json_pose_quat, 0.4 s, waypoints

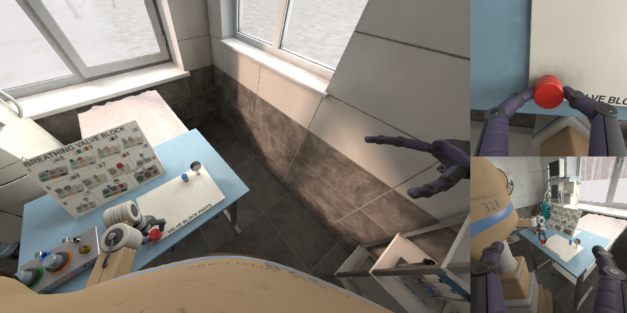R 301 -305 469, -1 98 -19, 99 -2 -12, 126, tips 0 -74 146, 0 74 147. L 213 339 34, 0 0 -100, 74 -67 0, 35, tips 0 26 146, 0 -26 146. Base. Camera 88 3 729, 62 4 -78, 7 -100 0
{"right": {"position": [0.301, -0.305, 0.469], "rotation": [0.478, -0.576, -0.513, -0.420], "gripper": 0.126, "thumb": [0.000, -0.074, 0.146], "index": [0.000, 0.074, 0.147]}, "left": {"position": [0.213, 0.339, 0.034], "rotation": [0.000, 0.914, 0.406, -0.001], "gripper": 0.035, "thumb": [0.000, 0.026, 0.146], "index": [0.000, -0.026, 0.146]}, "base": [0.000, 0.000, 0.000]}

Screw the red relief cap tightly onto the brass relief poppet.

{"right": {"rotation": [0.478, -0.577, -0.513, -0.420]}, "left": {"position": [0.212, 0.346, 0.049], "rotation": [0.000, 0.904, 0.428, 0.001], "gripper": 0.020, "thumb": [0.000, 0.008, 0.140], "index": [0.000, 0.001, 0.137]}}
